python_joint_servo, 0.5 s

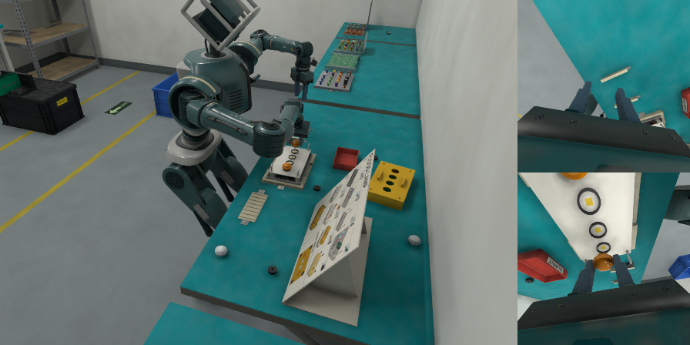R joints 89 25 -97 119 -97 58 6, 336 47 94, 0 44 -90, -100 0 0, 34. L joints 86 100 -78 135 -83 95 -93, 273 378 149, 0 -1 -100, 78 -63 1, 44. Torso joints 346. Base. Camera 588 -1199 826, -25 78 -57, 95 32 2
right.servo_j([1.554, 0.438, -1.693, 2.085, -1.696, 1.016, 0.098])
right.gripper.move(0.034)
left.servo_j([1.501, 1.738, -1.360, 2.356, -1.457, 1.654, -1.622])
left.gripper.move(0.044)
torso.move(0.346)
base.move(0.000, 0.000, 0.000)

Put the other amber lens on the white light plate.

right.servo_j([1.516, 0.404, -1.719, 2.057, -1.755, 0.993, 0.118])
right.gripper.move(0.000)
left.servo_j([1.501, 1.739, -1.360, 2.356, -1.457, 1.653, -1.623])
